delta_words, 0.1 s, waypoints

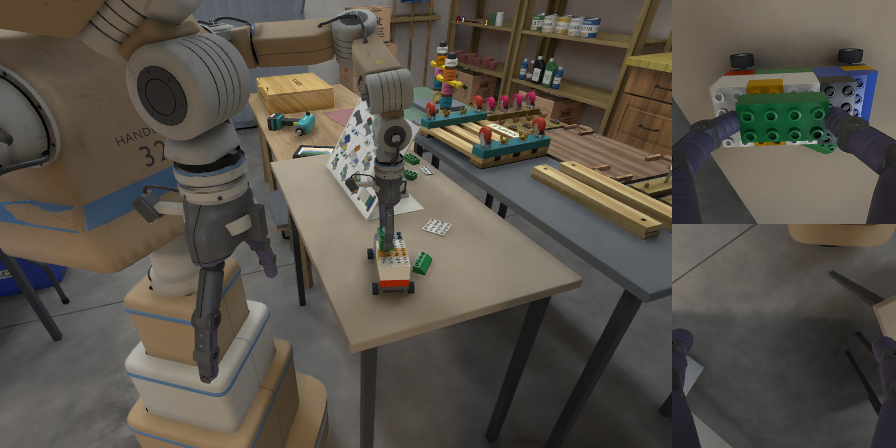R -110 298 295, 0 100 0, 25 0 97, 126, tips 0 -74 146, 0 74 147. L 94 474 689, -1 100 1, -1 -1 100, 57, tips 0 36 145, 0 -37 146. Base. Camera 604, -2 54 84, 100 3 0

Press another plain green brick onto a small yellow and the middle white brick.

R away 1 L right 1 down 6 tipaway 0 close 14t500469490i500546482 B500500500
